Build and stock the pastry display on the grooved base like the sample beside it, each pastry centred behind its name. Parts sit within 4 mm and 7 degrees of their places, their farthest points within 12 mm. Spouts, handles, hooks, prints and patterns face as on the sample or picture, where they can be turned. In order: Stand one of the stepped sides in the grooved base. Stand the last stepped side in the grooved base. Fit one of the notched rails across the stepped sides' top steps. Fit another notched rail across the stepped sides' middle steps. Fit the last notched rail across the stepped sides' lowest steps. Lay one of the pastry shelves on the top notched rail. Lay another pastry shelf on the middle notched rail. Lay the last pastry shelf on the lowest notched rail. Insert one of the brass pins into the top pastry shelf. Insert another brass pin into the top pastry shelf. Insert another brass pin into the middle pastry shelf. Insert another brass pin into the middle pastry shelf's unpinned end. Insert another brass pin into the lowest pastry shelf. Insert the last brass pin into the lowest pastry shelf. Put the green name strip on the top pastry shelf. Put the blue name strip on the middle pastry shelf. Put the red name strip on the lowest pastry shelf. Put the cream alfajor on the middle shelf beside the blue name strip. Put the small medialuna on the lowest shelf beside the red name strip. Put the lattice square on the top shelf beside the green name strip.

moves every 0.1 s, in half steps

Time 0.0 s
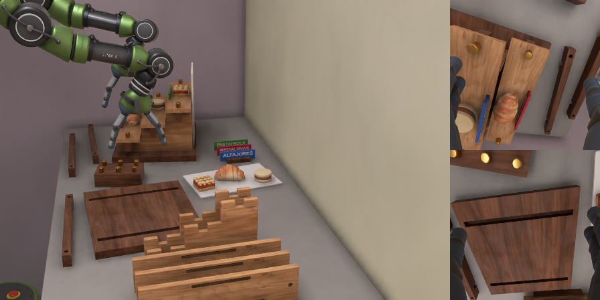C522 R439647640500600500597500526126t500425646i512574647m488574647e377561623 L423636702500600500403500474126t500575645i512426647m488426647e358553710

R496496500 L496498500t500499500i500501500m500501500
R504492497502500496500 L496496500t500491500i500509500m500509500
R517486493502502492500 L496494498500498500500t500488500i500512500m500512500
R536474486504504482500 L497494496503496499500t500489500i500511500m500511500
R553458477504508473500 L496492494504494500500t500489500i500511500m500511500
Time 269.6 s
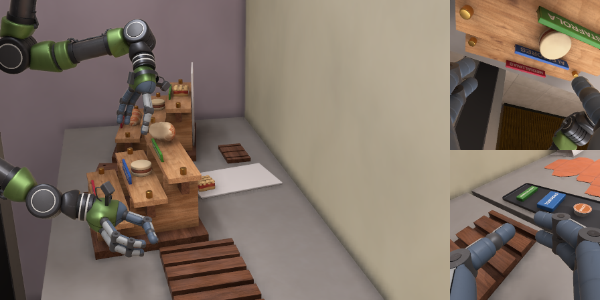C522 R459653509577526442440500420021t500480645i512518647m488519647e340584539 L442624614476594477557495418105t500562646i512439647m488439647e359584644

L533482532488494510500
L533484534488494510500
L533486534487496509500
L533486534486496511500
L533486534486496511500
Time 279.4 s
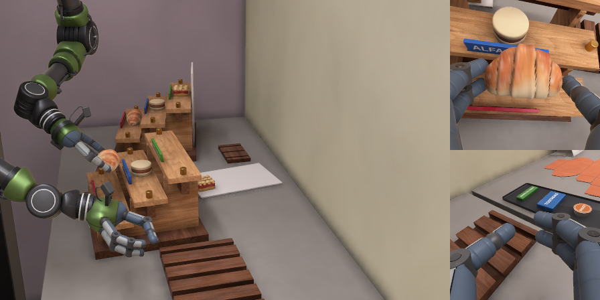C522 R459653509577526442440500420021t500480645i512518647m488519647e340584539 L424642589571569514528491404080t500549646i512453647m488452647e393580680

L485558526537494487500
L496562522527496491500
L502560514516498494500
L507552508
L506542505
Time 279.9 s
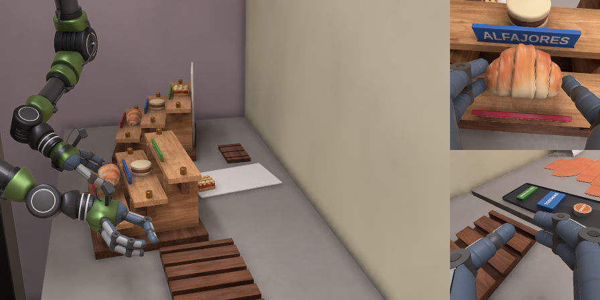C522 R459653509577526442440500420021t500480645i512518647m488519647e340584539 L424655593574561526530505405079t500548646i512453647m488452647e393583672

L505526503
hold
L500504500
hold
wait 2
L502506501
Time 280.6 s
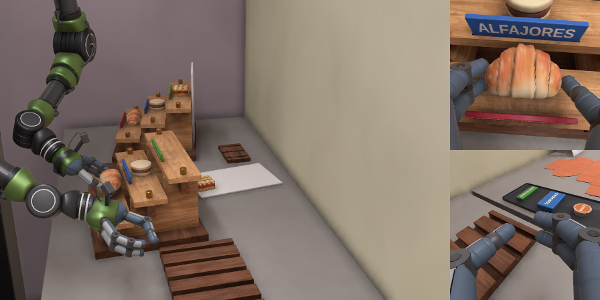C522 R459653509577526442440500420021t500480645i512518647m488519647e340584539 L424657593574562526530505405078t500548646i512454647m488452647e393584671

L504512502501498498500
L505518503
L506520501500500496500
L504520500
L502518501501500498500
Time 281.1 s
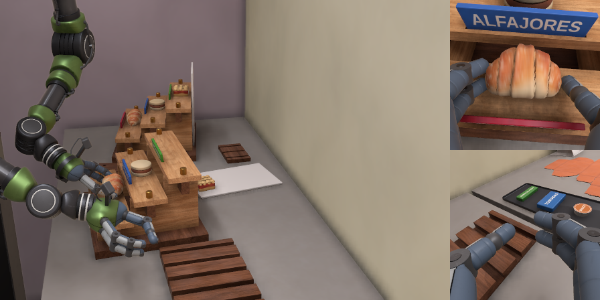C522 R459653509577526442440500420021t500480645i512518647m488519647e340584539 L426661593575560527530504405078t500548646i512454647m488452647e392584669

hold
hold
hold
L500502500i500501500m500501500
Lt500499500
Lt500501500i500499500m500499500
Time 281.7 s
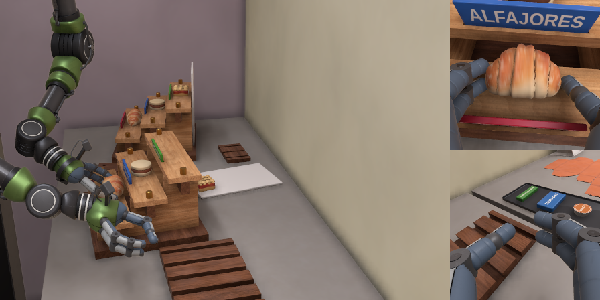C522 R459653509577526442440500420021t500480645i512518647m488519647e340584539 L426662593575560527530505405078t500548646i512454647m488452647e392584668

Lt500503500i500497500m500498500
Lt500504500i500496500m500496500
Lt500505500i500495500m500495500
Lt500511500i500488500m500486500
Lm500484500
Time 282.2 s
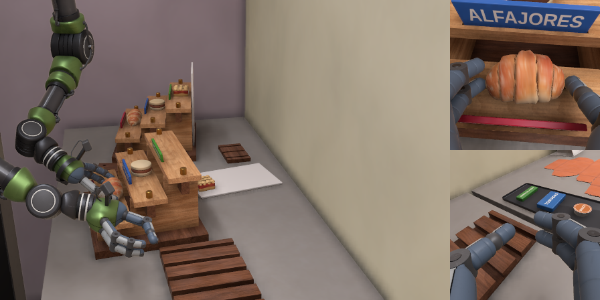C522 R459653509577526442440501420021t500480645i512518647m488519647e340584539 L426662593575560527531505405091t500555646i512447647m488447647e392584668

Lm500486498
Li500497499m500491498
Lm500501499
Lm500505501
hold
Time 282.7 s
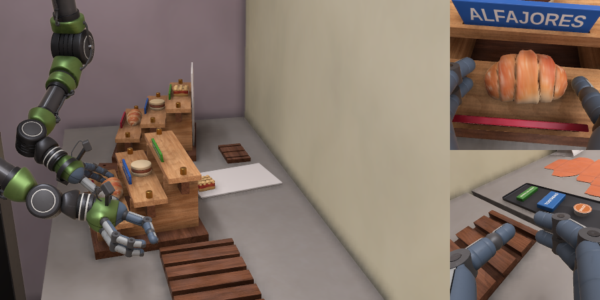C522 R459653509577526442440500420021t500480645i512518647m488519647e340584539 L426662593575560527531505405107t500561646i512439647m488436646e392584668

hold
L502498505
L505496509
L502496510
L498498508
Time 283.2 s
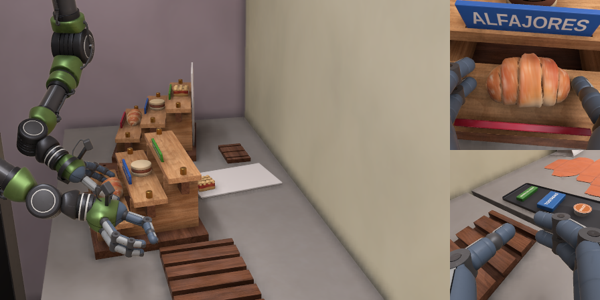C522 R459653509577526442440500420021t500480645i512518647m488519647e340584539 L426662594575560527531505405106t500561646i512439647m488438647e392584669

L496500505
L494500504
hold
L494500504
hold
